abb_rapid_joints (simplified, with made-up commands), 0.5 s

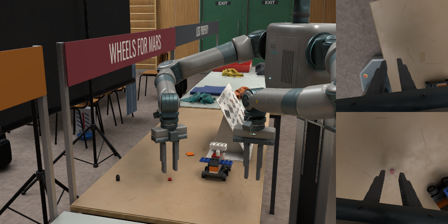R joints 74 17 -94 90 -106 82 -20, 592 -21 51, 0 0 -100, -100 -9 0, 35. L joints 79 54 -103 138 69 -81 -43, 393 240 102, -1 0 -100, 77 -63 0, 26. Torso joints 733. Base. Camera 1033 1216 623, -32 -91 -26, -94 34 -1
T_ROB_R: MoveAbsJ [73.7,17.2,-93.7,90.5,-105.9,81.6,-20.3], v10, fine, tool0;
T_ROB_R: g_MoveTo 35.5;
T_ROB_L: MoveAbsJ [79.3,53.9,-103.2,138.3,69.3,-80.6,-42.5], v10, fine, tool0;
T_ROB_L: g_MoveTo 26.2;
Set_torso [732.9];
Set_base [0.0,0.0,0.0];

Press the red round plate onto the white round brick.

T_ROB_R: MoveAbsJ [70.9,16.3,-95.1,87.5,-108.2,79.0,-21.4], v80, fine, tool0;
